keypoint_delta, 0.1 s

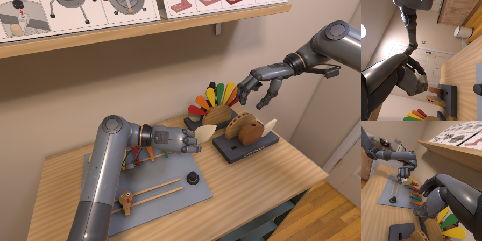R 204 313 449, -36 92 -13, -93 -36 6, 41, tips 17 18 124, 26 75 125, 6 76 125, -13 40 66. L 18 405 361, 66 61 45, -75 44 50, 8, tips 16 -29 123, 25 -63 125, 6 -45 64, -14 -42 57. Camera 592, -3 64 77, 100 5 0

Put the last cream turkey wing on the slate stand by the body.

R479487489494499498496493481t500500500i500501500m500500500r500500500 L514495517525478493510486497t505485496i499515495m500500500r500501500
